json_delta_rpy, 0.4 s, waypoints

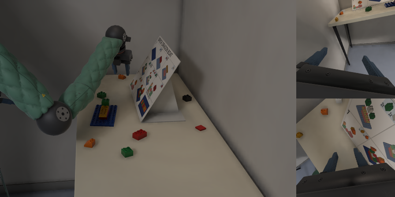R 783 -5 907, 25 31 -92, 77 -64 0, 50. L 328 242 771, 93 0 -37, -17 -88 -44, 110. Base. Camera 189 -1499 1471, 41 82 -40, 90 -43 3

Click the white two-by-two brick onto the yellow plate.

{"right": {"position": {"x": 57.9, "y": 138.1, "z": -7.0}, "rotation": {"roll": -3.0, "pitch": 2.2, "yaw": -9.4}}, "left": {"position": {"x": 0.0, "y": 0.9, "z": 0.0}}, "base": {"forward": 0.0, "left": 0.1, "turn_left": 0.0}}
